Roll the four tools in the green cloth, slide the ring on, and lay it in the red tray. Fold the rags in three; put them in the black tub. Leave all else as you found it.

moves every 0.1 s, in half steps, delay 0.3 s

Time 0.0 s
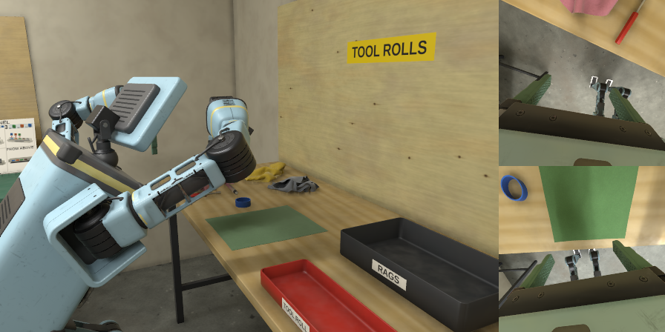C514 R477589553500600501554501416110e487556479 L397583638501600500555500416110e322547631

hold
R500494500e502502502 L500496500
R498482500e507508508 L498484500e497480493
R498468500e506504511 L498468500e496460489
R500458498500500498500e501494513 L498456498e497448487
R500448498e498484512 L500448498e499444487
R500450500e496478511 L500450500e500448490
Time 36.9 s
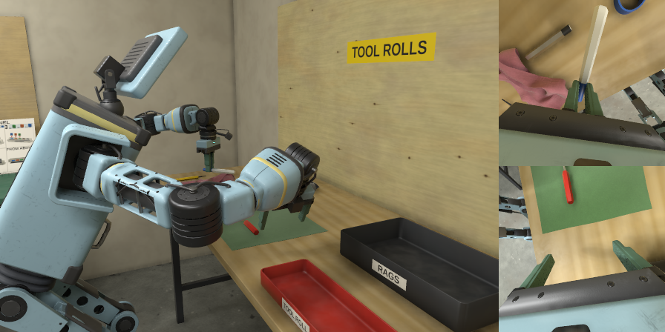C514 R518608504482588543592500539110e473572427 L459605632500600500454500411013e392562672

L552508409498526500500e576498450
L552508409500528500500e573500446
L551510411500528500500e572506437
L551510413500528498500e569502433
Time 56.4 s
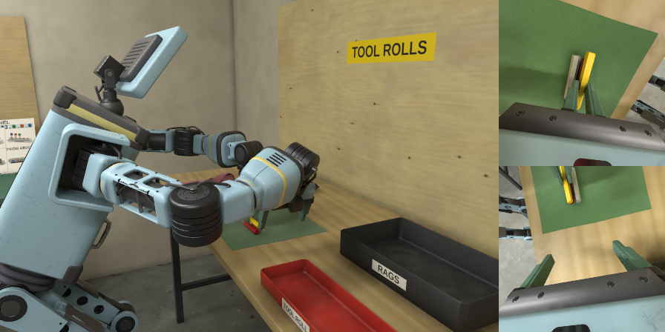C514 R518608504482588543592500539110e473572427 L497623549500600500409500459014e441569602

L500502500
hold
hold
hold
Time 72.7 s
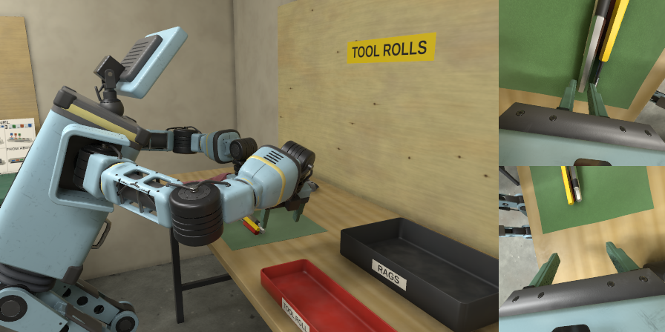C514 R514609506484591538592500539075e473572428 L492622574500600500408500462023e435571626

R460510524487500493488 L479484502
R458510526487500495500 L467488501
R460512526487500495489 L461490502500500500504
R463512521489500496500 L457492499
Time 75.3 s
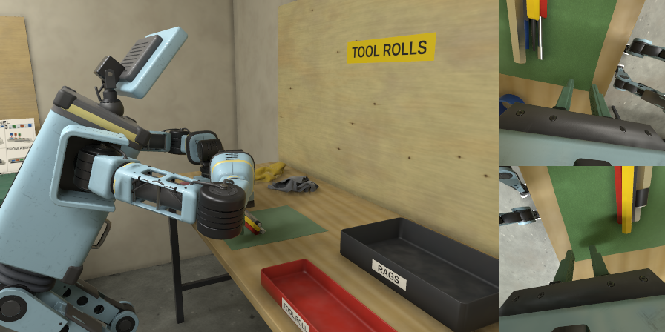C514 R485625521501600500592500540030e483577444 L465625571500600500408500460030e429576638

R501516496 L498516498
R501512496 L498512500
R500508498 L498508500
R500504500 L500504500
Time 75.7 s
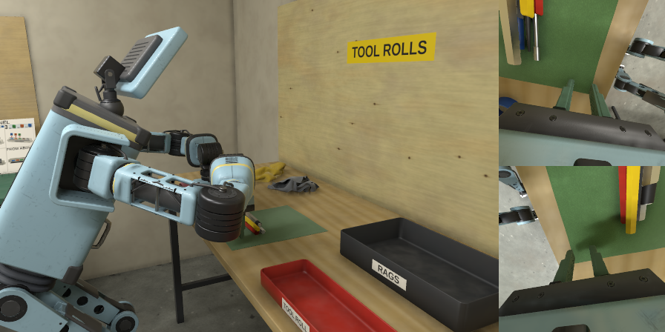C514 R485628520501600500592500540030e482578443 L465628571500600500408500460030e428578638

hold
hold
hold
R500502500 L500502500
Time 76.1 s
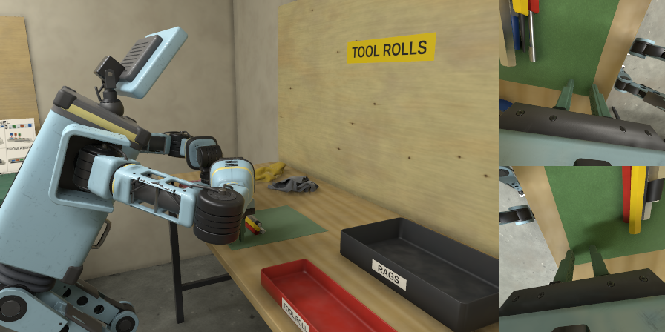C514 R485629520500600500592500540030e482579443 L464629571500600500408500460030e428579638

R500504500 L500504500
R500504500 L500504500
R500504500 L500504500
R500506500 L500506500
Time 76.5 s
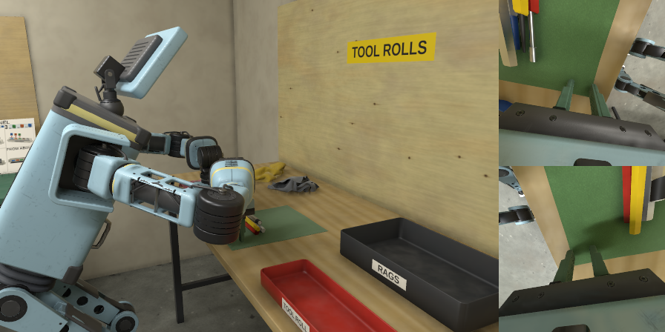C514 R485630520500600500592500540030e482579443 L464630571500600500408500460030e428579638

R500506500 L500506500
R500506500 L500506500
R500506500
R500506500
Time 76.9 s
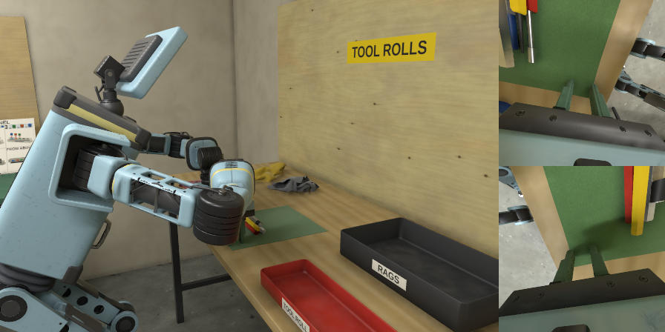C514 R485631520501600500592500540030e481579443 L464631571500600500408500460030e428579638

hold
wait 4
R502506500502500500497 L502506500500500500495
hold
R504506501500500500495 L504504503500500500496
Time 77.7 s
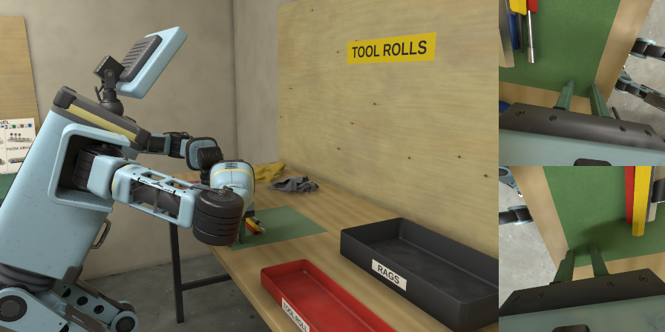C514 R485631520500600500592500540030e481579443 L464631571500600500408500460030e428579638

R506506501 L505504503
R508504502500500500494 L507506504500500500495
R508506502
R505506503500500500497 L505504503500500500497
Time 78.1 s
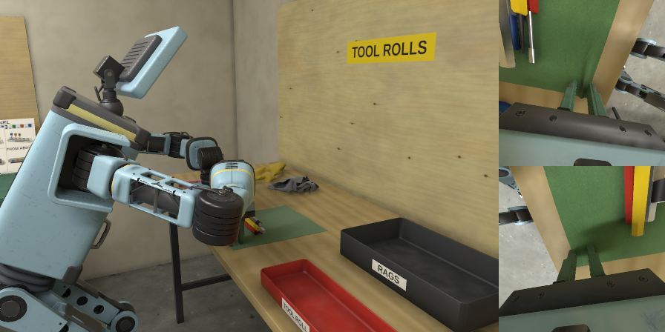C514 R486631520500600500592500540022e482579443 L465630571500600500408500460021e428579638

R505504503 L505504503
R506504501500500498496 L507506504500500500496
R506506501 L507506504
R506506501500500500497 L505504503500500500497
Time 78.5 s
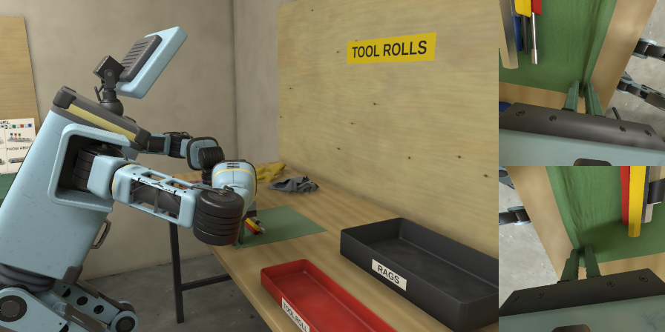C514 R487631521500600500592501540013e482580444 L466630571500600500408500461013e428579638

R508506502 L505504503
L505506505500500500495
R506504501 L505506505
R505504503 L505504503
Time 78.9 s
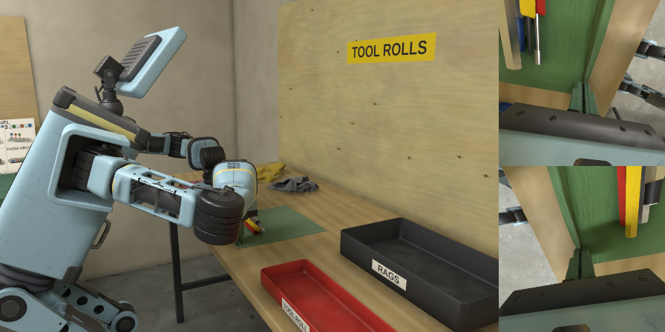C514 R488631521500600500592500540002e482580444 L467630572500600500408500461002e428579638

R504506501
R502506500 L502506502
hold
hold
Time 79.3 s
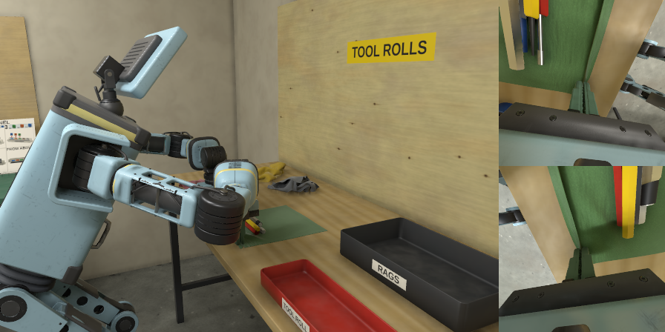C514 R488631521500600500592500540002e482580444 L468630572500600500408500461002e428579638

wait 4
R500504498502502500500 L502504502
R500498498 L501500504
R502492498500500500495 L501492504
R504482501 L504482503
R504474501 L504474503
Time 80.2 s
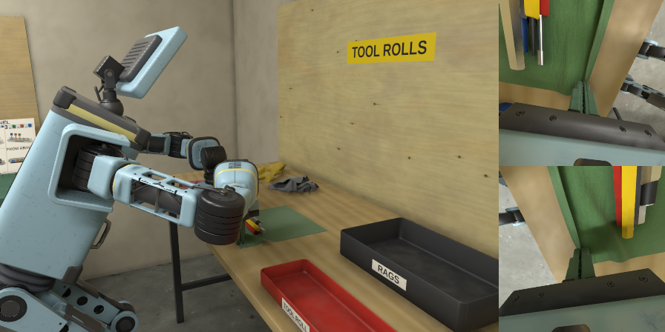C514 R488631521500600501592500539002e482580444 L468630572500600500408500461002e428579638

R506472501 L505472503
R509472504 L509472504
R513470505 L515470507
R517470508500500502500 L517470508
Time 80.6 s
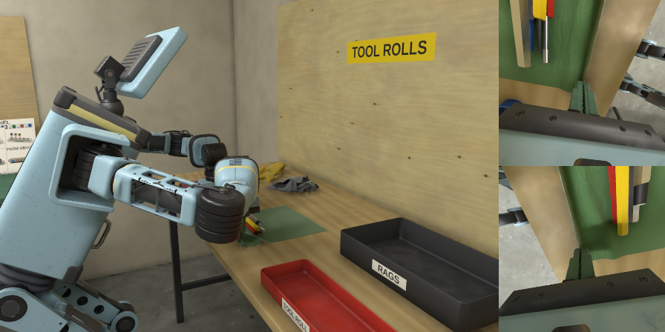C514 R489627521500600501592500539002e483578444 L468626573500600500408500461002e428576638

R519474508499500504500 L519474508500500502500
R521476508497500505500 L520476510499500506500
R525478509496500507500 L522478511496500509500
R524482511496500509500 L524482511496500509500
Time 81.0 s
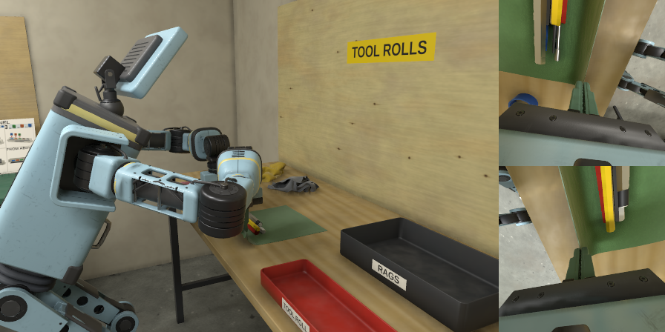C514 R492621523499600500592501539002e484575447 L471620574500600500408500461002e429573638

R526486512494500511500 L526488512496500511500
R527490510494500511500 L526492512496500511500
R527496510494500511500 L526494512496500511500
R526498512494500511500e510490531 L526496512495500513500
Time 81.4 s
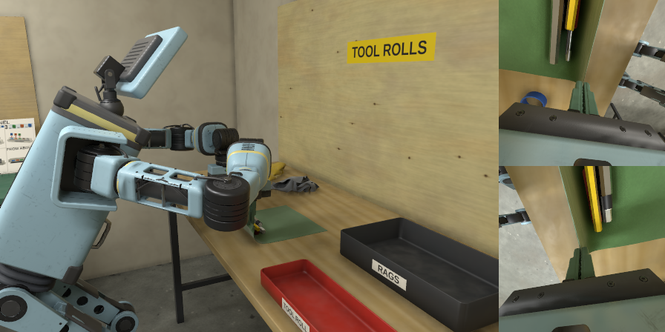C514 R498616525491600497592509539002e486574452 L477615576492600497408491461002e431571635

R526500512495500513500e510482531 L526500512495500513500
R527502510496500511500e509480526 L524504511496500511500
R525506509496500509500e508488528 L522506511496500509500
R521508508494500509500e506498530 L522508511496500509500
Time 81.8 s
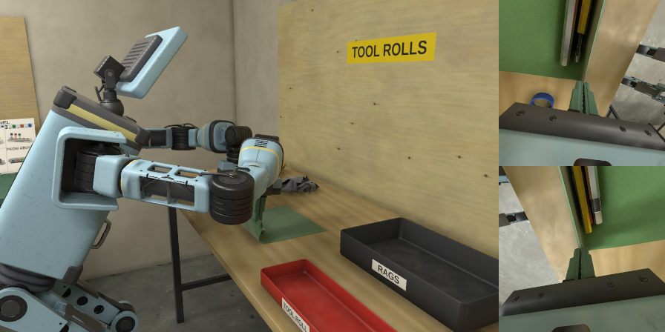C514 R503615527484598493590518539002e489572459 L482614578484598493410482461002e433570631

R519510508494500509500e505498527 L520510510496500509500
R517514508496500507500e505496526 L517514508496500507500
R513514505497500505500e504492519 L511514506497500505500
R509510504497500504500e503490515 L507512504499500506500
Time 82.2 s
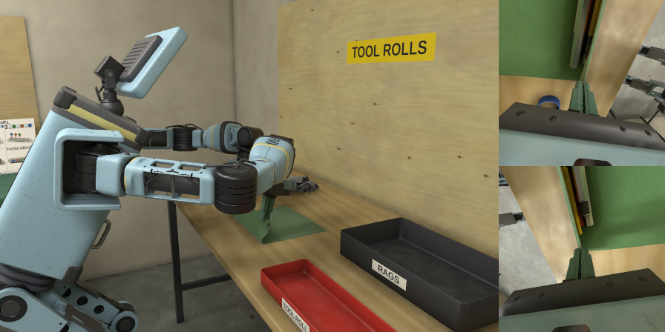C514 R508616529475596490589526538002e490570465 L487615581476597490411474462002e435571626

R506506501500500502500 L504508503
hold
hold
hold
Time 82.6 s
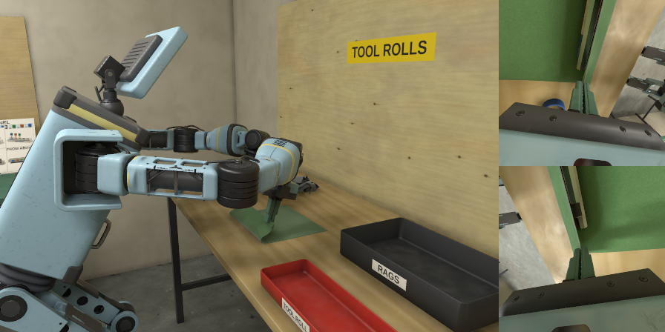C514 R510619531472595488588531537002e491569468 L490618582472595488413469463002e437572623

R502504500498500502500 L502504500500500502500
R504506501497500504500 L506508501
R504510503497500505500 L507512504499500504500
R505510503 L507514504497500505500
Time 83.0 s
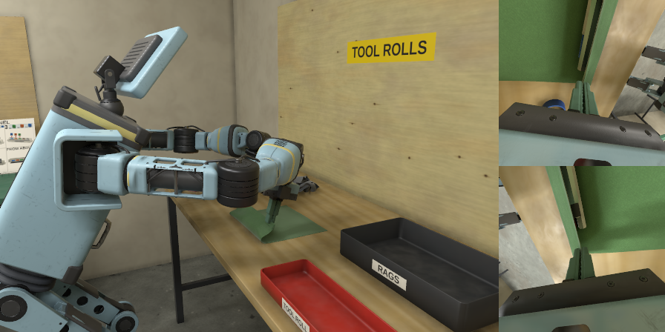C514 R511619531471595488587531537002e491569469 L490618582471595487413469463002e437572623

R505512503499500504500 L506516501497500505500
R504512501499500504500 L506514501499500504500
R502512500497500505500 L504514503499500504500
R502508500 L502512500499500504500
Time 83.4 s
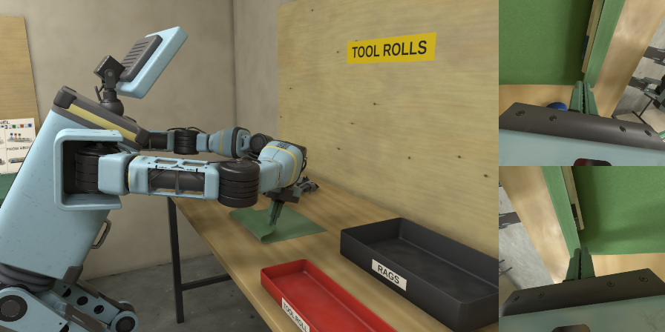C514 R512622531467594487586535537002e491570471 L492622582468594486414465463002e438573619

hold
R500502500
L500500500
hold
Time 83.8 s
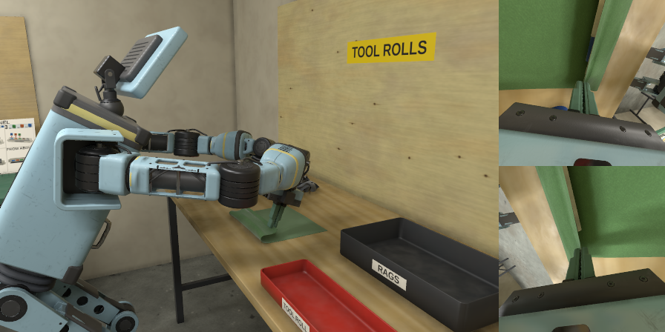C514 R512623531466593486585537536002e491571473 L492624582466593485415463463002e438574617

hold
hold
hold
hold
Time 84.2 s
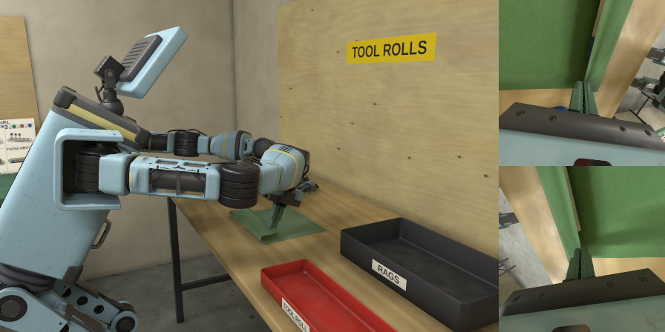C514 R512623531466593486585537536002e491571473 L492624583466593485415463463002e438574617

hold
L500502500
R500502500 L502506500
R502502500 L502508500
R502504500 L502510500
L502510502
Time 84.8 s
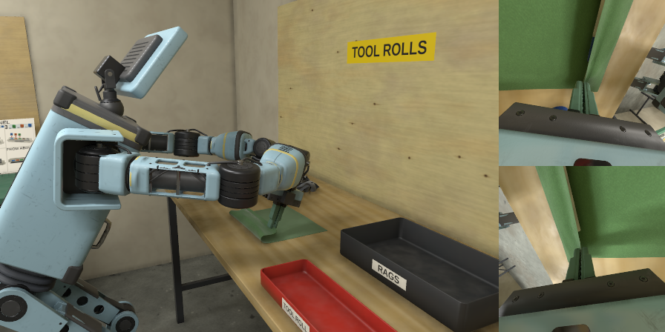C514 R512623531466593486585537536002e491571473 L492624583466593485415463463002e438574616

R500502500 L500508502
L500504500
hold
hold
